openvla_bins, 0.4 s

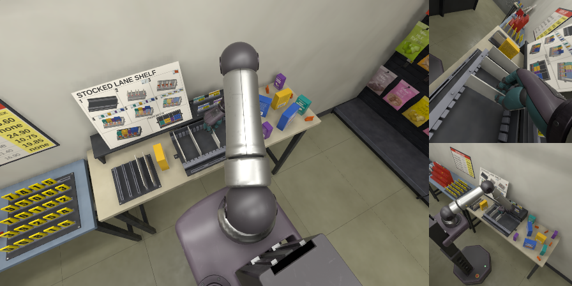R -11 -63 1002, -6 50 86, -91 34 -26, 0, tips 15 40 124, 24 54 125, 6 54 125, -10 42 56, -22 42 51. Base. Camera 901, 0 -51 -86

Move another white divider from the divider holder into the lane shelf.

128 132 139 126 128 124 0 128 128 128 128 128 128 128 128 128 128 128 128 128 128 128 128 128 128
